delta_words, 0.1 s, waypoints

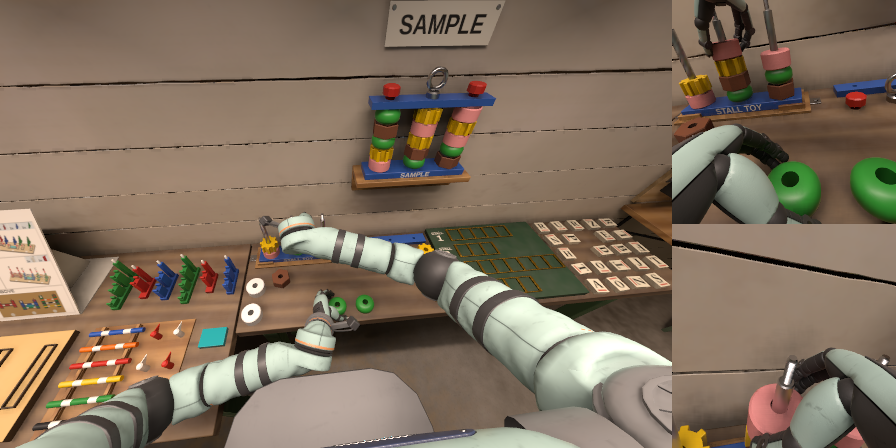R -123 507 438, -47 84 27, 49 -1 87, 44, tips 12 10 104, 18 66 105, 3 67 105. L 5 616 252, 49 82 29, 51 0 -86, 61, tips 13 -3 105, 17 -76 106, 4 -76 105. Base. Head -6 46. Camera 634, 0 74 67, 100 0 0

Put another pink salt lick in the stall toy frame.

R up 1 tipleft 1 close 14t501512499i500493499m500495500 L right 0 tipaway 0 close 6t500496500i500502500m500504500 B500500500 E502498
